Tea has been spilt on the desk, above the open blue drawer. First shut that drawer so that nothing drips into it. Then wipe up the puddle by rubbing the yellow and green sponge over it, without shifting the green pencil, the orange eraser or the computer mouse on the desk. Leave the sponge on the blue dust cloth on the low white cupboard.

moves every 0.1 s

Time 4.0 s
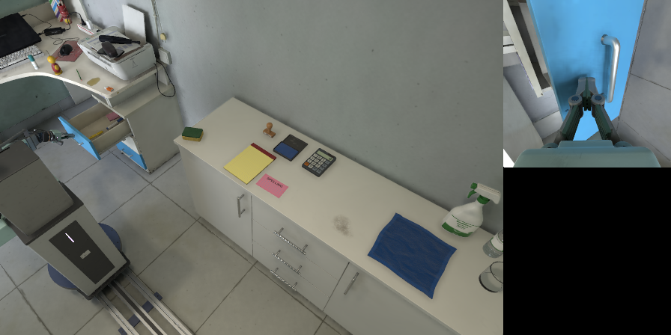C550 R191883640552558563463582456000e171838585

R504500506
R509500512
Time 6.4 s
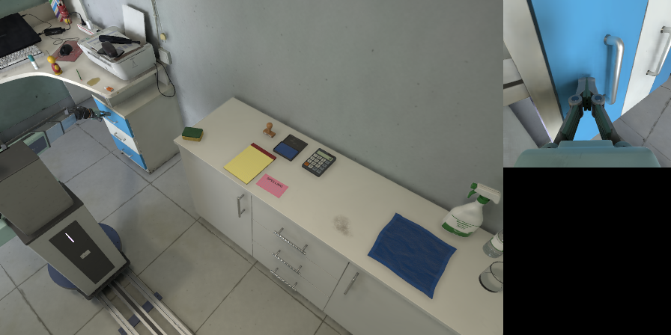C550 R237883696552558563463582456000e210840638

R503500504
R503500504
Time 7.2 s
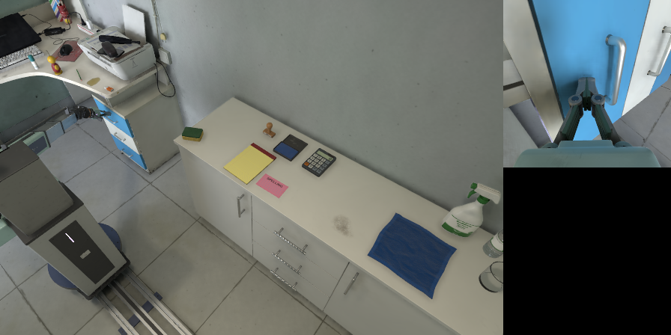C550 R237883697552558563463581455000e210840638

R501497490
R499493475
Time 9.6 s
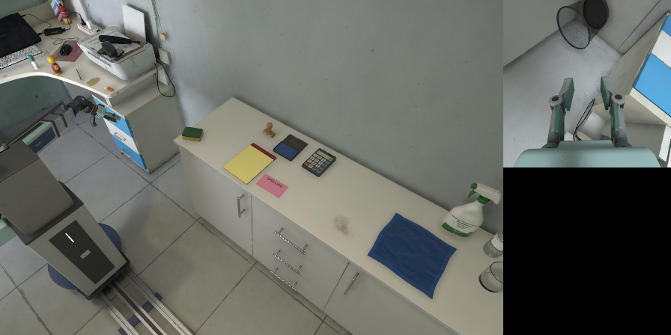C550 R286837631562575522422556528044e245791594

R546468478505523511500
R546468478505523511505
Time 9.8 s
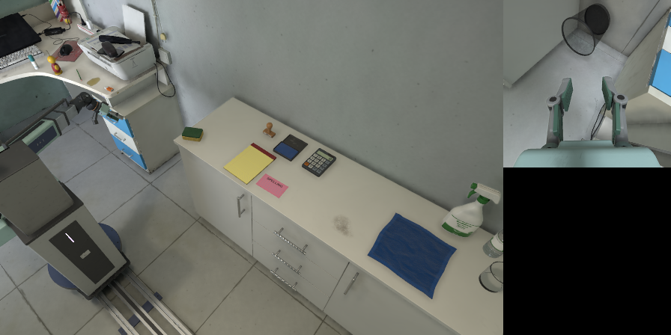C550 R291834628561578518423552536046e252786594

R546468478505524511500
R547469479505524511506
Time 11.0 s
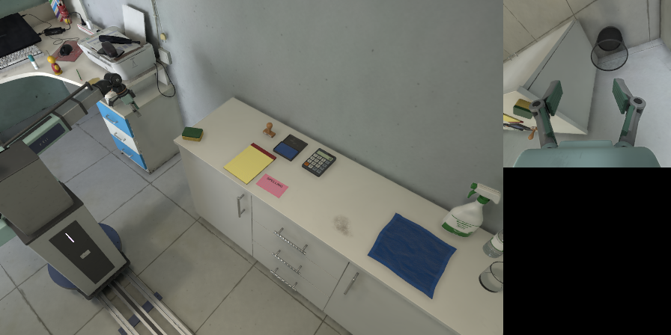C550 R336803608531595496462516591079e302753590

R546468479505523511500
R546468479505523511506
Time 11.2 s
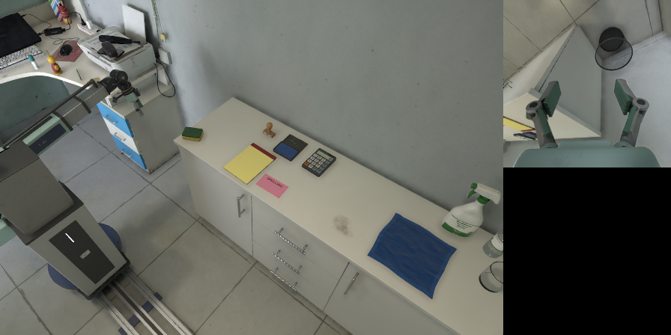C550 R343798605525597495473512596083e311748588

R547470479505523511500
R547471479505524511505
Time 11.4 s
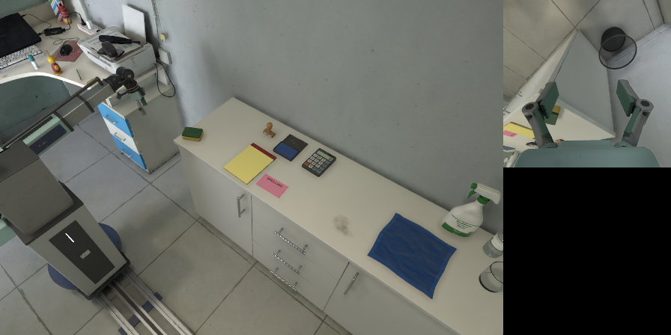C550 R348794602520598495481509598086e321743586

R547474479505524511500
R547477479505523511505
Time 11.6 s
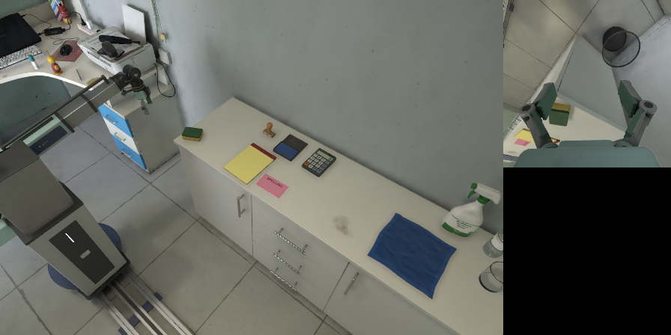C550 R356790599513599496494505600091e331738584

R548480478505523511500
R550484478505522510500
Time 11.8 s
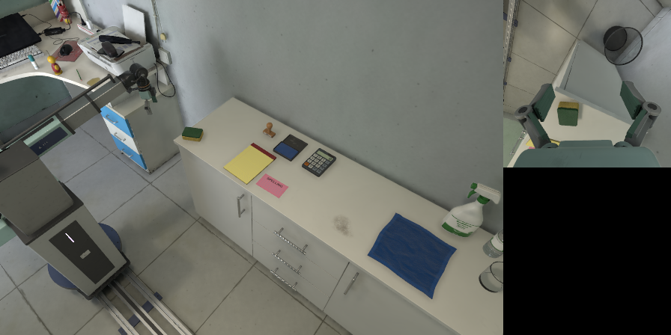C550 R365786595505600498509502600096e341735581

R555487475504516507500
R561490472502510504500
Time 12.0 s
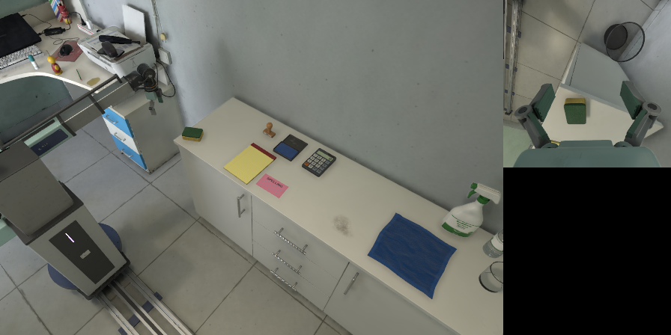C550 R373784591501600500518500598096e351733577

R567495470
R570500469
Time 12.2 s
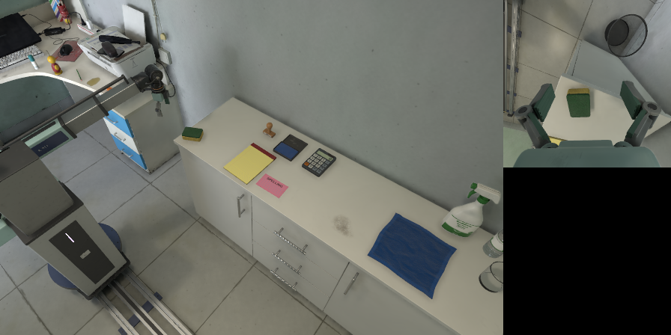C550 R384783586500600500520500598096e361731573

R570506469
R569510469
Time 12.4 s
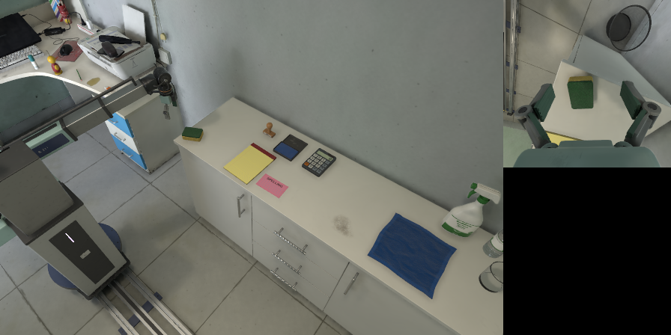C550 R392784583500600500521500598096e371732569

R566512471
R561513473
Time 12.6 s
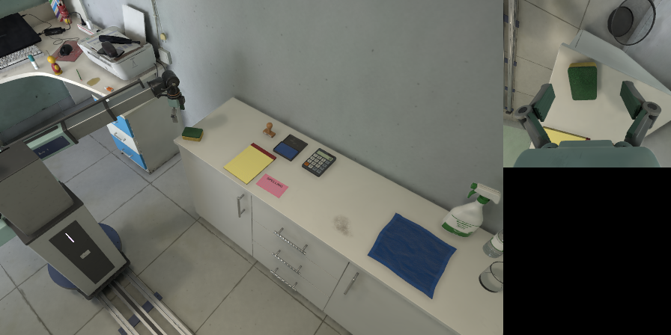C550 R402786578500600500521500598096e381733566

R550511478
R537508483
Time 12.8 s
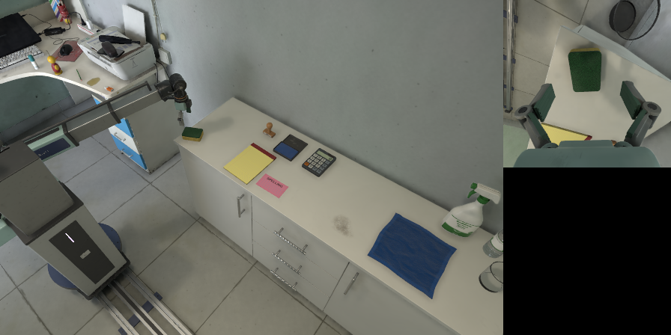C550 R413788574500600500521500598096e390735563

R522504490
R511502494
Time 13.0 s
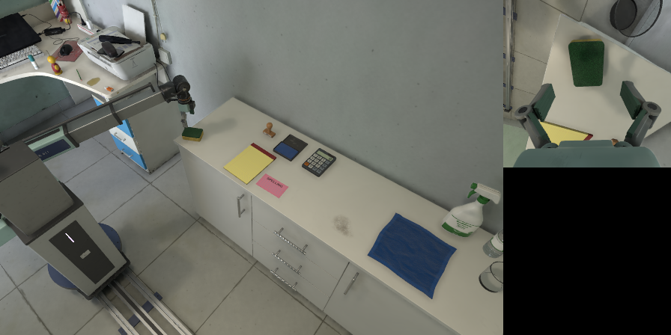C550 R416789572500600500520500598096e394735561

hold
hold
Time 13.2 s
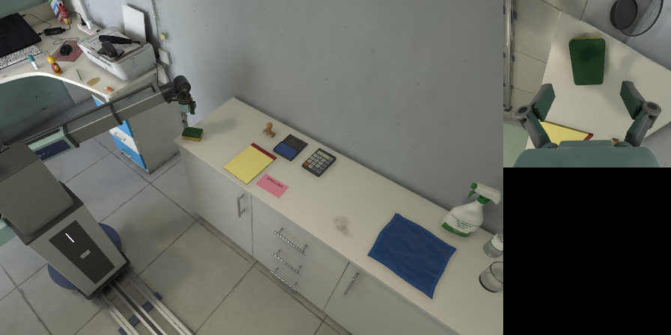C550 R417789572500600500520500598096e395736560

hold
R500512501
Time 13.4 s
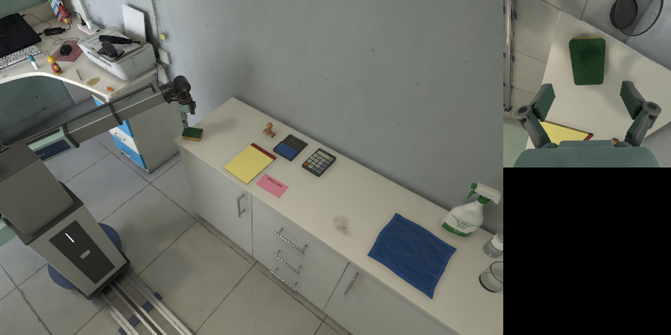C550 R417789572500600500520500598096e395736560

R500525501
R499540501
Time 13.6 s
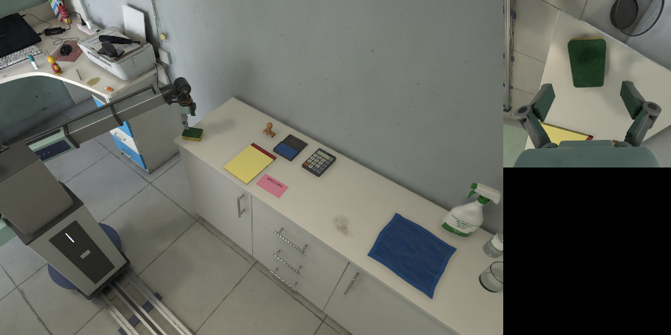C550 R417793572500600500520500598096e395738561

R499548500
R499549500
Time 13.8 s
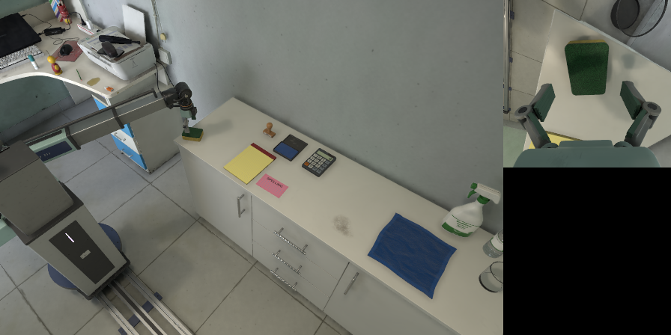C550 R417800572500600500520500598096e394744561

R499547500
R500539501
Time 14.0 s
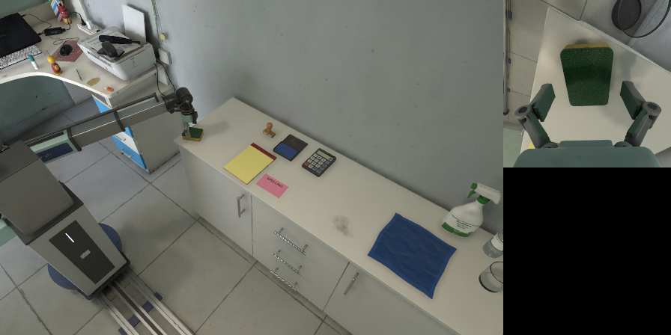C550 R417808572500600500520500598096e394751561

R499530500
R500518500
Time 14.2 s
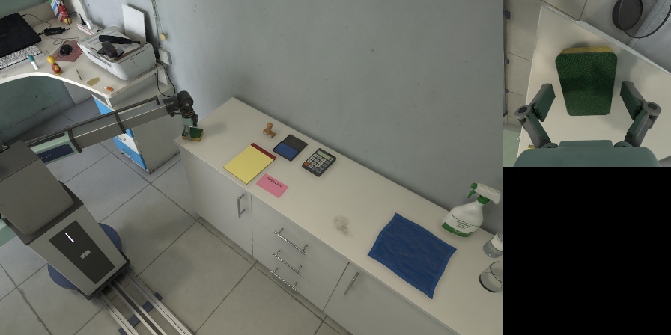C550 R416812572500600500520500598096e394756561

hold
R500503500
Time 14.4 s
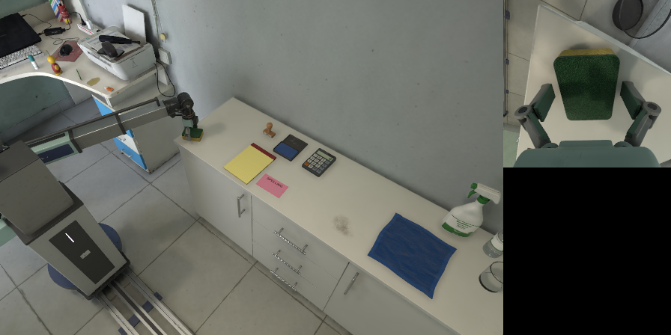C550 R416814572500600500520500598096e394758561

R500501500500500500460
R500500500500500500460
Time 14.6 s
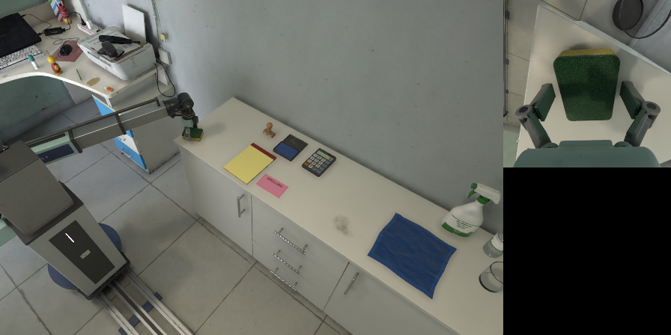C550 R416814572500600500520500598089e394758561

R500500500500500500460
R500500500500500500472
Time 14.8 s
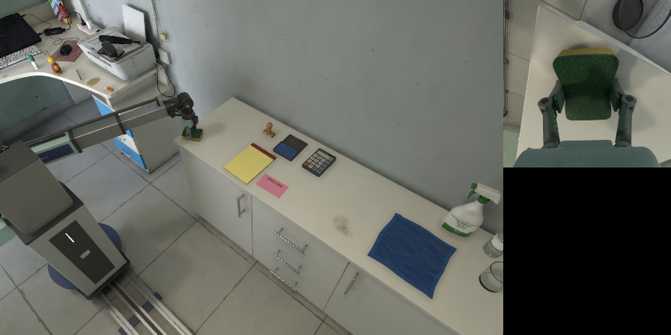C550 R416813572500600500520500598061e394758561

hold
hold
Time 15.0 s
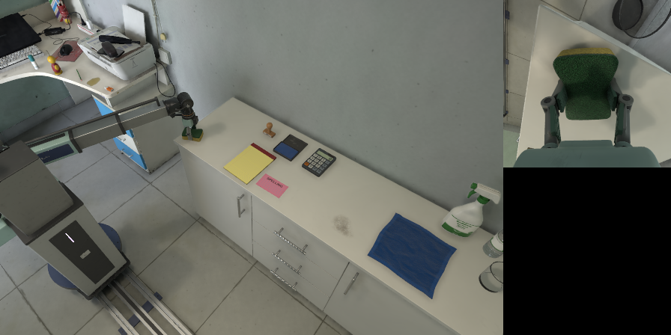C550 R416813572500600500520500598056e394757561

hold
hold
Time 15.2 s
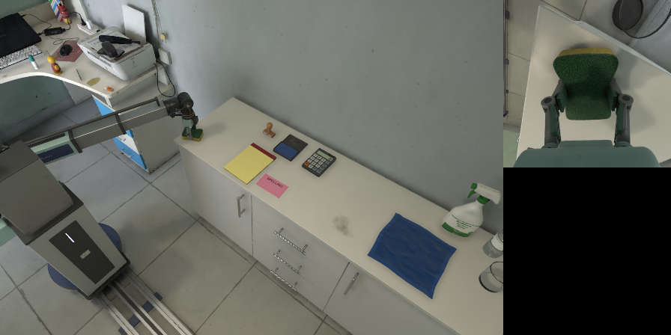C550 R416813572500600500520500598056e394757561

R498487502
R495471504
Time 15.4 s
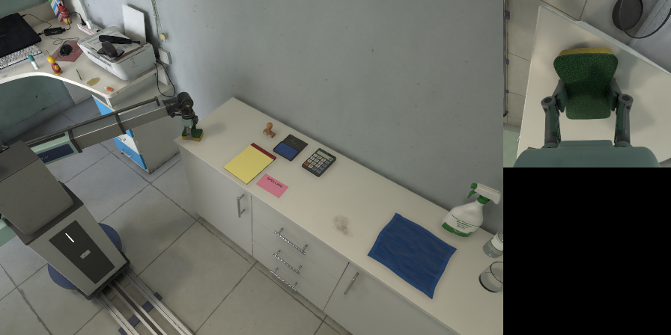C550 R416813572500600500520500598056e394757561

R487453509
R477443515500498500500
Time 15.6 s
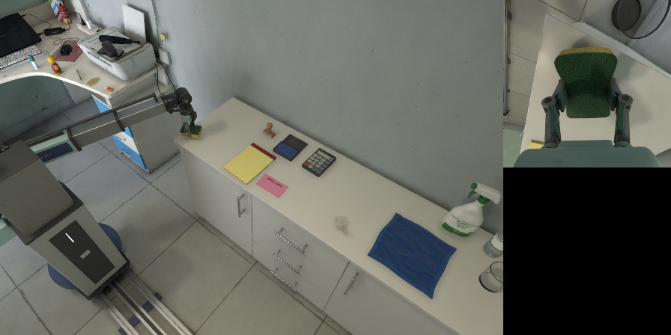C550 R414805573500600500520500598055e393752561

R463448524500493500500
R451459532500488500500
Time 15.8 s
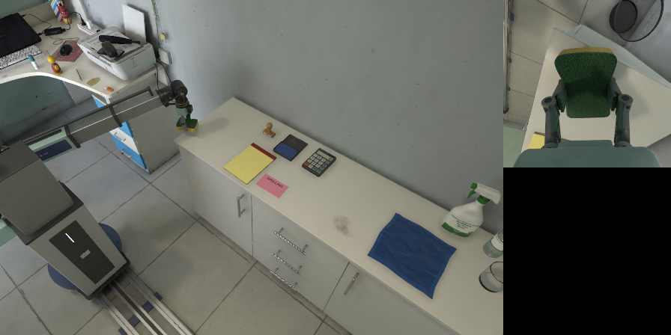C550 R409796577501600500517500599055e389744564

R441475538500484501500
R436488541500483501500
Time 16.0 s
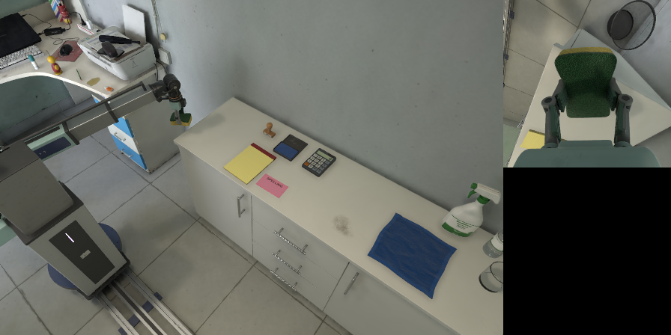C550 R400792583500600500509500600055e381739569

R434497542500483501500
R433501543500484500500
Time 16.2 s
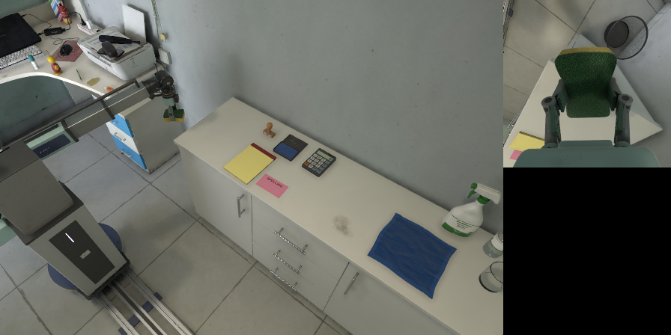C550 R392792588500600500502500600055e372738574

R433503543500484500500
R433503543500484500500
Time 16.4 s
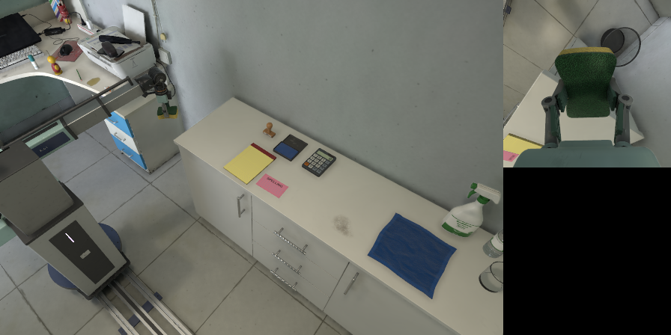C550 R379792596500600499491501600055e362739580

R433503543500484501500
R434503543500484501500
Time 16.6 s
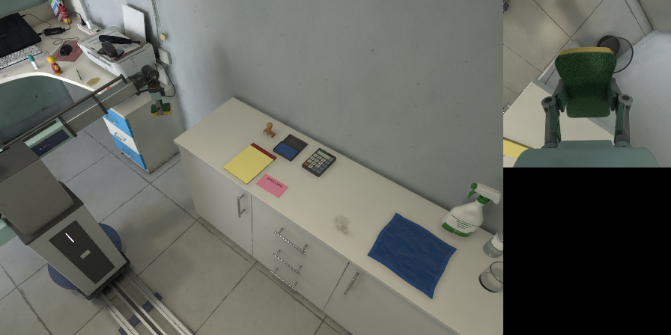C550 R369792603500600499482501598055e353739585

R434502543501484501500
R433502543501484500500
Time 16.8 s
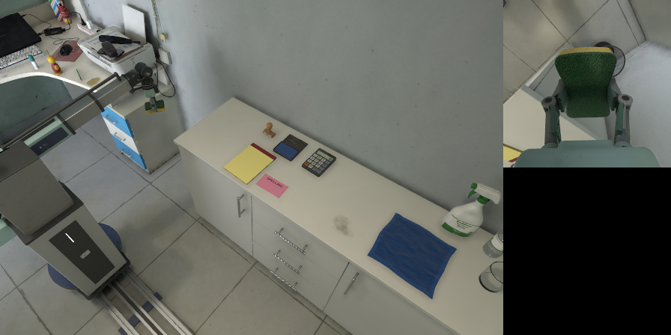C550 R359793609500600499474501597055e344740591

R433502542501484500500
R433503543500484500500
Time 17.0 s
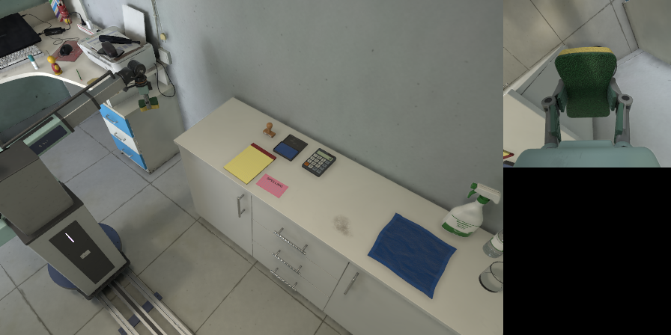C550 R348793616500600500466500594055e334740596

R433503543500484500500
R433503543500484501500
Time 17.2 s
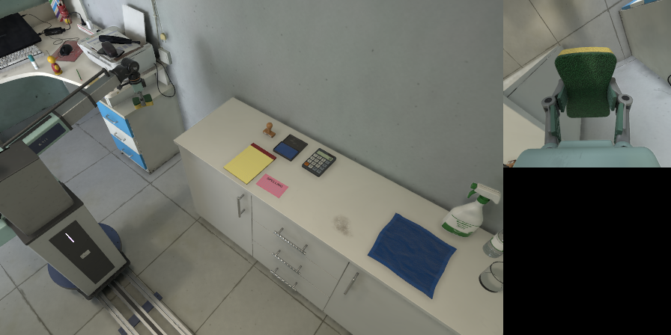C550 R341794621501600500460500592055e325740602

R433503543500484501500
R433503542500484501500
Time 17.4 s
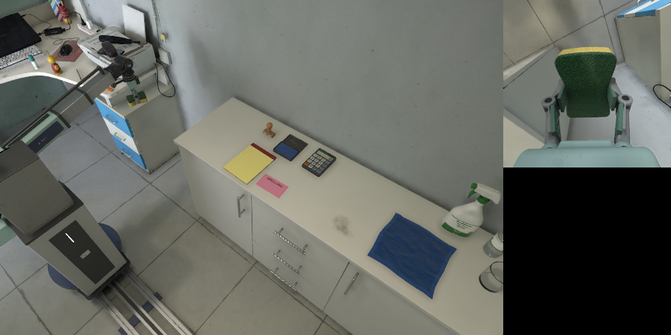C550 R330794628500600500452500588055e316741607

R433503543500484500500
R433503543500484500500
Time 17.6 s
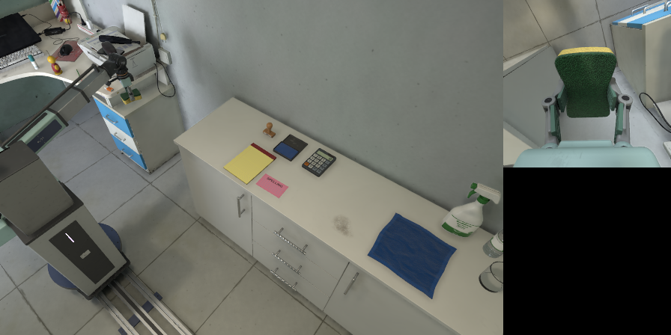C550 R317795636500600499443501582055e307741613

R434504544501484500500
R435505545501483501500
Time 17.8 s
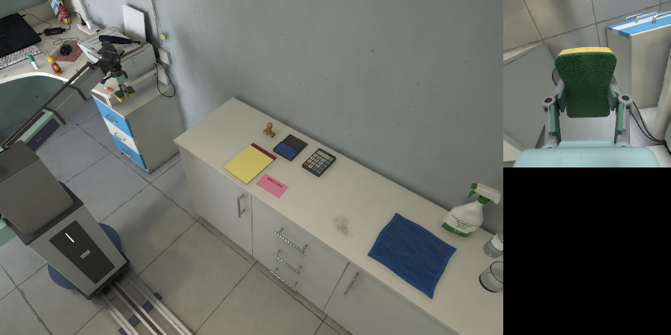C550 R310795641501600499438501578055e298742619

R435505546501483501500
R436506547500484501500
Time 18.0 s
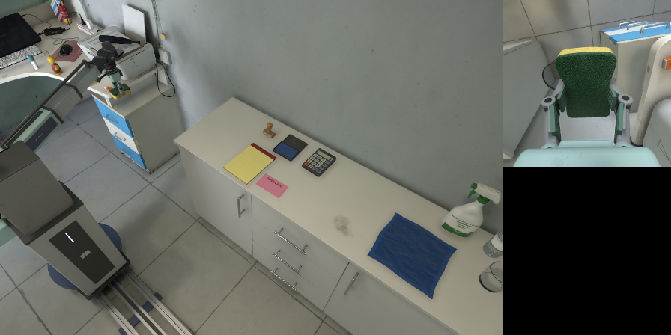C550 R300796648500600500431500572055e290742625

R436507548500488500500
R437508548500492500500
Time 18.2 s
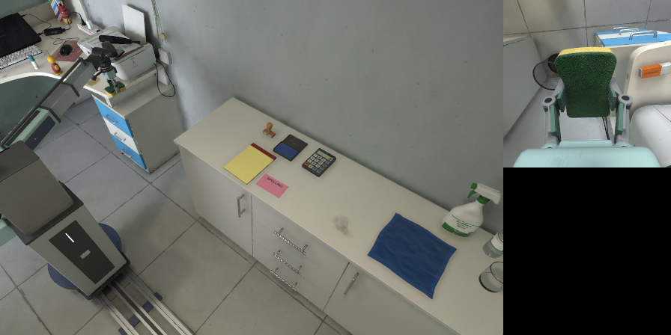C550 R290797655500600500425500566055e282743632

R438509549
R439510550
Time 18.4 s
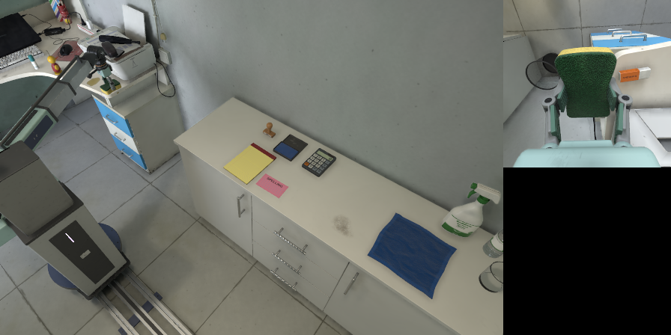C550 R278798665501600500423501564055e273744639

R440512551
R440513551
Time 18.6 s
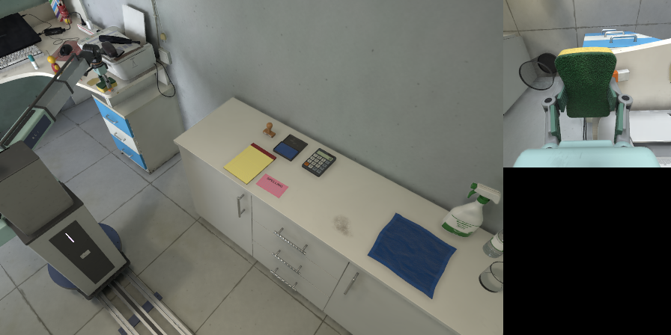C550 R271800670501600500423501564055e265746646

R441513552
R442513552
